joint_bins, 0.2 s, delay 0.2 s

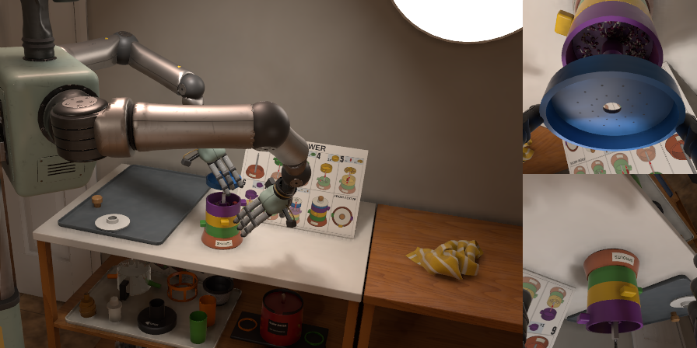R joints 96 30 -125 81 -30 30 -32, 604 -85 168, -4 54 -84, -100 -7 0, 126, tips 0 -75 145, 23 74 147, 0 74 147, -23 74 147. L joints 94 33 -106 107 -67 -24 66, 590 124 219, 42 -4 -90, 10 99 1, 103, tips 0 63 145, 23 -78 145, 0 -58 147, -23 -78 145. Torso joints 845. Base. Camera -217 -1292 937, 51 76 -39, 84 -53 6

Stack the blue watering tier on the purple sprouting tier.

128 128 128 128 128 128 128 255 128 128 128 128 128 128 128 128 128 128 128 128 123 127 126 125 132 124 125 179 128 128 128 128 128 128 128 128 128 128 128 128 128 128 128 128
